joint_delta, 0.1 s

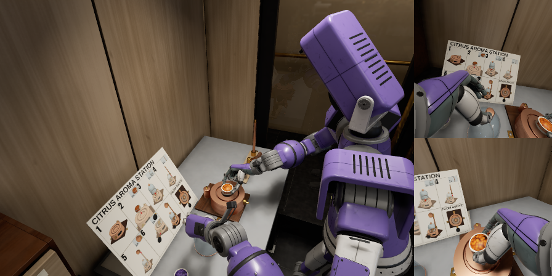R joints 28 38 -51 125 -2 -70 109, 423 -59 967, 33 56 -76, 86 -50 0, 29, tips 15 15 125, 14 74 125, 6 45 63, -10 44 55. L joints 5 61 -6 128 52 -44 70, 416 199 1056, 18 -69 -70, -97 -25 0, 40, tips 15 -19 124, 24 -75 125, 7 -75 125, -10 -40 66. Torso joints 531. Base. Camera 139 681 1749, 37 -74 -55, -91 -41 -5

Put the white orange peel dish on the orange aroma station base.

R479511509490485548520485t501516498i503486497r500500500 L500500500500499500500499t500500500i500501500m500500500r500500499
